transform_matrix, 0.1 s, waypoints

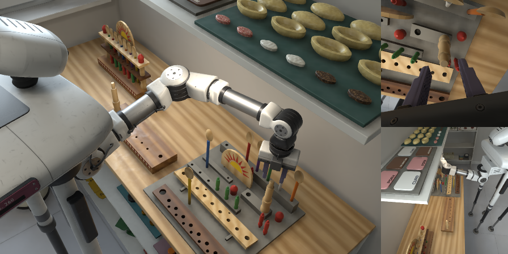R 628 -418 219, 0 0 -100, 31 -95 0, 42. Base. Camera -81 -675 1101, 55 47 -69, 65 -76 0
matrix: 0.951 0.310 -0.003 0.628 0.310 -0.951 -0.003 -0.418 -0.003 0.002 -1.000 0.219; gripper: 0.042
base: 0.000 0.000 0.000

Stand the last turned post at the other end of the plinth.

matrix: 0.945 0.327 0.001 0.628 0.327 -0.945 -0.003 -0.418 0.001 0.003 -1.000 0.189
base: -0.001 0.000 0.000
